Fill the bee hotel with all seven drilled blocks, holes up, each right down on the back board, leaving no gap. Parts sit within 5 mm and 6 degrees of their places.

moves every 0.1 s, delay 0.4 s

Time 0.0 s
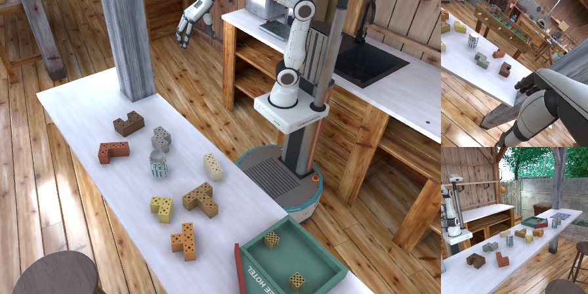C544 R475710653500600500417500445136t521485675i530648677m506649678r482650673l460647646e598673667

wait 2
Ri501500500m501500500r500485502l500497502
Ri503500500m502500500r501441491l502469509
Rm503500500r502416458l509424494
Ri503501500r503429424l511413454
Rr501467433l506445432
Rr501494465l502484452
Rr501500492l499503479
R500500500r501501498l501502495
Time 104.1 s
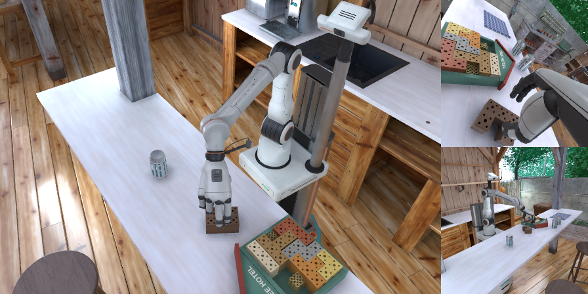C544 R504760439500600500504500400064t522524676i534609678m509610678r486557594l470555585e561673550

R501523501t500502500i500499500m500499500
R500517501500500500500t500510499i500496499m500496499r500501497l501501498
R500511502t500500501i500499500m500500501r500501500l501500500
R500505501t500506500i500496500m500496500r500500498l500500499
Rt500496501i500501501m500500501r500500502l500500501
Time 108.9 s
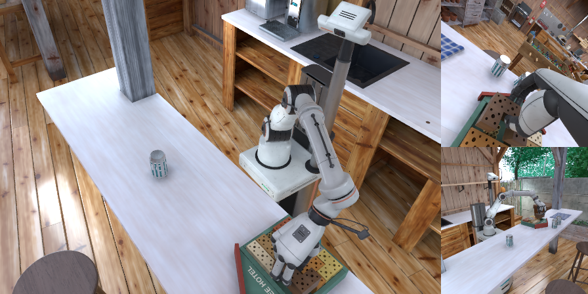C544 R555752378499600501420499440033t522540676i534594678m510594677r486560580l469559572e570688505

R501509503
R500509502
R500508502
R500505502
hold
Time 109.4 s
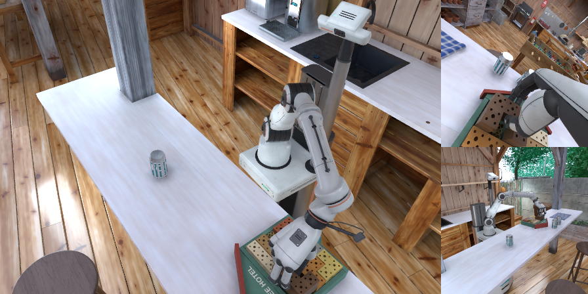C544 R555758378500600499420500440033t522540676i534594678m510594677r486560580l469559572e569687506

R500498501
hold
R500500501
R500506501
R501513501
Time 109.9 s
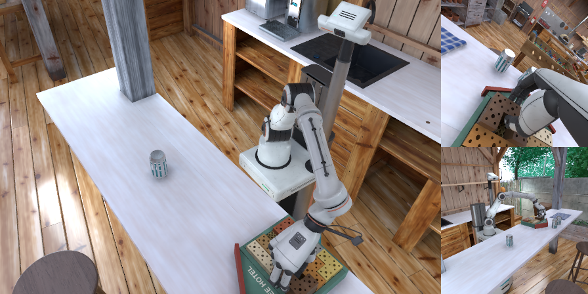C544 R555762378500600499420500440033t522540676i534594678m510594677r486560580l469559572e569687506

R501515501
R500511501500500499500
R500505501
hold
hold
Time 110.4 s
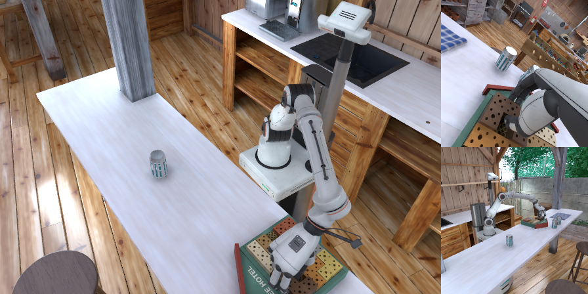C544 R555766378500600499420500440033t522540676i534594678m510594677r486560580l469559572e569687506

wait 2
R499500502t502523493i498488497m499489496r500501500
Rt501508498i499496499m500496499
Rt500499500i500501500m500501500r500499500
Rt500499500i500501500m500501500r500499500
Rt500499500i500502500m500502500
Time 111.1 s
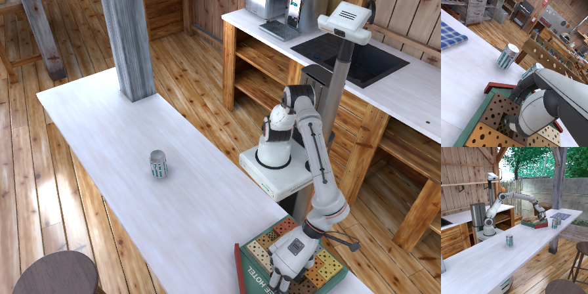C544 R555769378501600499420500440033t522540676i534594678m510594677r486560580l469559572e569688505

Rt500499500i500502500m500502500
Rt500494500i500506500m500506500r500500502l500499502
Rt500490500i500508500m500508500r500499503
Rt500492500r500498508l500499506
Rl502496506
